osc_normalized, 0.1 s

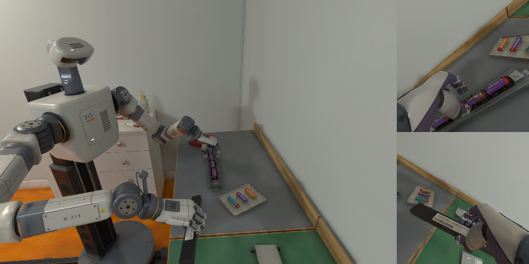R 627 -233 157, 19 26 -95, 90 34 27, 27, tips 15 26 124, 22 69 126, 4 68 125, -13 67 122, -27 66 109. L 557 255 78, 10 4 -99, -93 -36 -10, 29, tips 15 -25 124, 24 -68 126, 6 -68 125, -10 -40 66, -21 -39 59. Camera 818 -658 693, -30 84 -44, 95 32 -5

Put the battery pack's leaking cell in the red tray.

[0.000, 0.000, 0.000, 0.000, 0.000, 0.000, 0.74, 0.000, 0.000, 0.000, 0.000, 0.000, 0.000, 0.000, 0.000, 0.000, 0.000, 0.000, 0.000, 0.000, 0.000, 0.000, 0.009, -0.017, -0.060, 0.001, 0.010, -0.006, 0.40, 0.000, 0.000, 0.000, 0.000, 0.000, 0.000, 0.000, 0.000, 0.000, 0.000, 0.000, 0.000, 0.000, 0.000, 0.000]
